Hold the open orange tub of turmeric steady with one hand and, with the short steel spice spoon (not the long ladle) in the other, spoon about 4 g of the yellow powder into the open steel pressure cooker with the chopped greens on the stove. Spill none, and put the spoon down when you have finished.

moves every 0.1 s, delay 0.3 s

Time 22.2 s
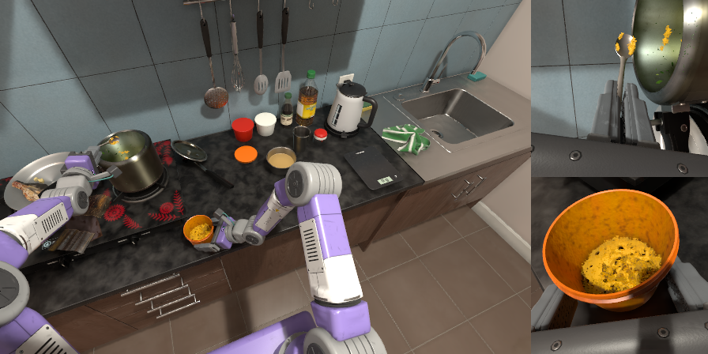C550 R441708353417552520523500597086e523611333 L370636387478520596487596477008e403589267

L502500500504503515500
L501500499504502513500
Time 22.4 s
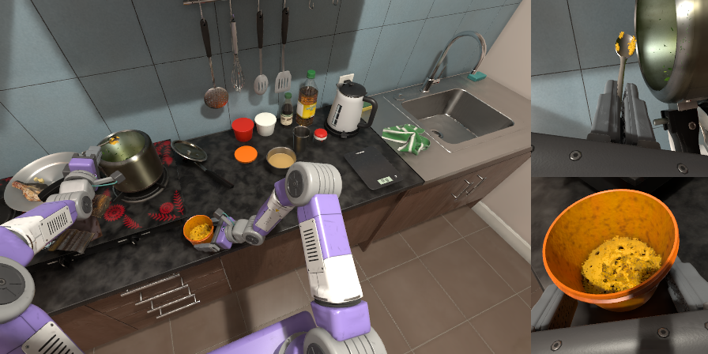C550 R441708353417552520523500597086e523611333 L370636387479512597471594482008e403590269

L501500500503502511500
L501501500502502508500
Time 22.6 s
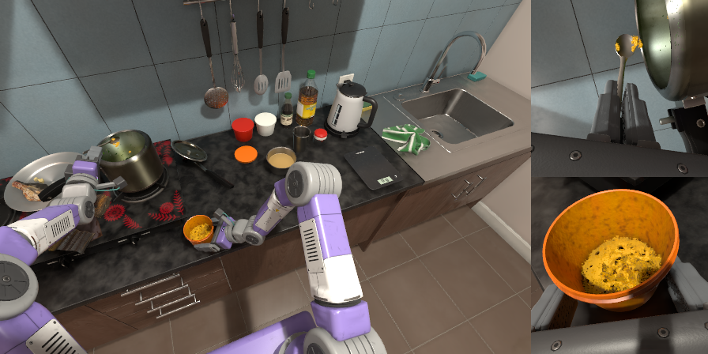C550 R441708353417552520523500597086e523611333 L371636387480506598460590486008e403591270

hold
hold
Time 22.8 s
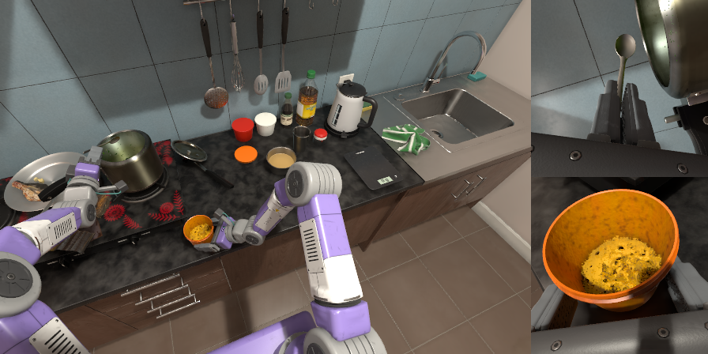C550 R441708353417552520523500597086e523611333 L371636386481502598452587489008e403592271

L500500500500500500500
hold
